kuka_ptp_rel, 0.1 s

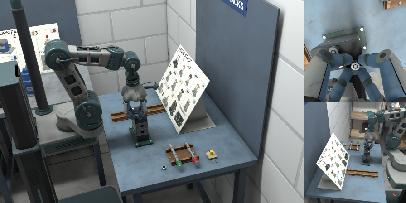R joints 67 -62 -24 137 0 67 146, 328 -169 155, 0 0 -100, -87 -49 0, 21, tips 0 -21 157, 21 0 157, 0 19 157, -21 0 157. Torso joints 590. Base. Camera 2 -1466 1080, 25 80 -54, 94 -33 -5

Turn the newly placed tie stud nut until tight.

PTP_REL {A1 0.86, A2 -1.03, A3 0.56, A4 -0.37, A5 -0.04, A6 -0.18, A7 -11.12}
GRIP(25.2)
SET_thumb({thumb_x 0.0, thumb_y -1.4, thumb_z 0.0})
SET_index({index_x 1.2, index_y 0.0, index_z 0.0})
SET_middle({middle_x 0.0, middle_y 1.1, middle_z 0.0})
